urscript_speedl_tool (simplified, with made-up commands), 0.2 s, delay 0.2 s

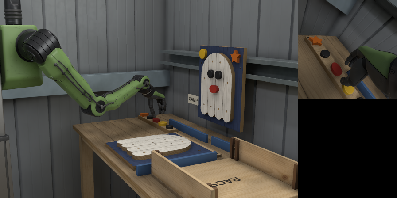R 44 416 1777, 15 99 7, 63 -15 76, 42, tips 15 18 124, 23 75 125, 6 76 125, -10 40 66. Base. Camera 486, 0 19 98, 100 0 0

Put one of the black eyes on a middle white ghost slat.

speedl(in_tool([0.138, 0.079, 0.006, 0.22, 0.12, -0.18]), a=5)
rq_move(141)
set_thumb([0.000, 0.000, 0.000])
set_index([0.000, 0.000, 0.000])
set_middle([0.000, 0.000, 0.000])
set_ring([0.000, 0.000, 0.000])
set_base([0.000, 0.000, 0.00])
